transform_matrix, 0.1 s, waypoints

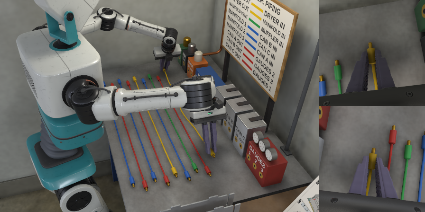R 469 -323 887, -10 -41 -91, -97 25 0, 14. L 627 289 887, 11 41 -90, 97 -26 0, 14. Base. Camera -178 -1025 1815, 40 68 -61, 86 -51 0
right matrix: -0.223 -0.969 -0.104 0.469 -0.878 0.246 -0.410 -0.323 0.423 0.000 -0.906 0.887; gripper: 0.014
left matrix: 0.232 0.966 0.113 0.627 0.874 -0.258 0.412 0.289 0.427 0.004 -0.904 0.887; gripper: 0.014
base: 0.000 0.000 0.000

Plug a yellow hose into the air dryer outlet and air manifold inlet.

right matrix: -0.047 -0.998 0.044 0.490 -0.925 0.027 -0.378 -0.268 0.376 -0.058 -0.925 0.926; gripper: 0.000
left matrix: 0.411 0.885 0.216 0.628 0.824 -0.463 0.327 0.269 0.389 0.044 -0.920 0.926; gripper: 0.000
